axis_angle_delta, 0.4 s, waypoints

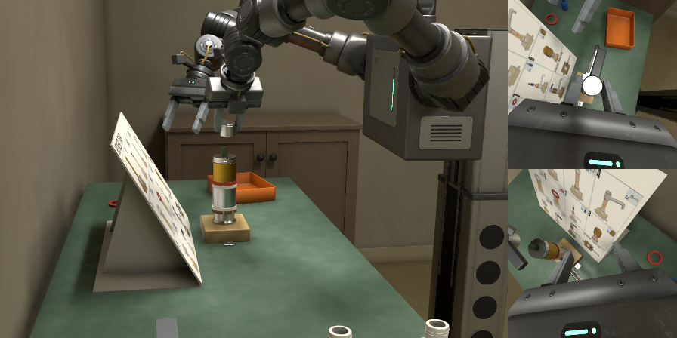R 614 -7 1051, 32 53 -79, 85 -52 0, 72. L 513 122 1073, 10 -61 -79, -99 -16 0, 35. Base. Camera 591 1472 1281, -10 -97 -22, -100 10 1

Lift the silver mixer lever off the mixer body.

right position: -10.5 2.8 2.1; rotation: -0.96 0.25 0.12 0.1
left position: -7.5 13.7 -6.7; rotation: -0.06 1.00 0.01 0.2; gripper: 0.0
base: 0.0 0.0 0.0
